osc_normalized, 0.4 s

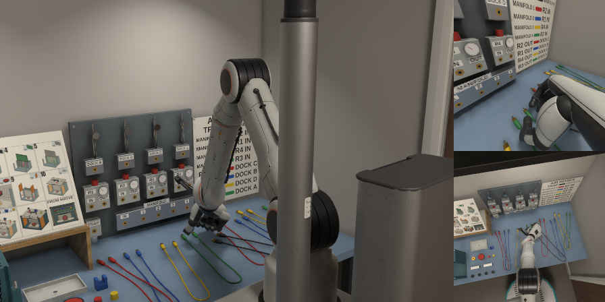R 713 -189 34, 50 18 -85, 34 -94 0, 12, tips 24 43 155, 25 91 157, 9 62 105, -14 57 94, -30 55 85. Base. Camera -507 652 689, 75 -61 -25, -63 -77 -1

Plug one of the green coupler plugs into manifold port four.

[0.040, -0.046, -0.104, 0.002, 0.004, -0.027, 0.82, 0.000, 0.000, 0.000, 0.000, 0.000, 0.000, 0.000, 0.000, 0.000, 0.000, 0.000, 0.000, 0.000, 0.000, 0.000, 0.000, 0.000, 0.000]
